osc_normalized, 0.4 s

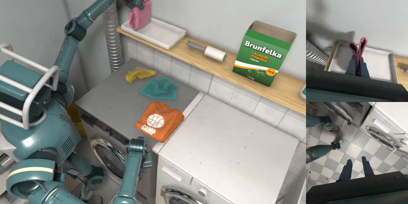R 402 -132 1000, 0 -1 -100, 100 0 0, 30. L 505 642 1370, 50 50 -71, 70 -71 0, 9. Base. Camera 385 -606 1998, 10 66 -75, 99 -14 1

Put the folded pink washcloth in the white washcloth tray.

[0.000, 0.000, 0.000, 0.000, 0.000, 0.000, 0.46, 0.235, -0.044, -0.157, 0.061, 0.057, 0.003, 0.88, 0.000, 0.000, 0.000]
